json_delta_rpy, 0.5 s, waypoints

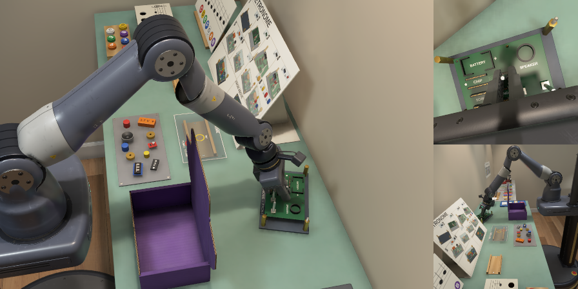R 656 32 42, 41 -14 -90, -32 -95 0, 11. Base. Camera 290 -728 1054, 16 68 -71, 98 -21 3

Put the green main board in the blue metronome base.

{"arm": {"position": {"x": -1.6, "y": 1.5, "z": -6.7}, "rotation": {"roll": 0.2, "pitch": 0.1, "yaw": 0.0}, "grip": 0.00}, "base": {"forward": -0.1, "left": 0.0, "turn_left": 0.0}}
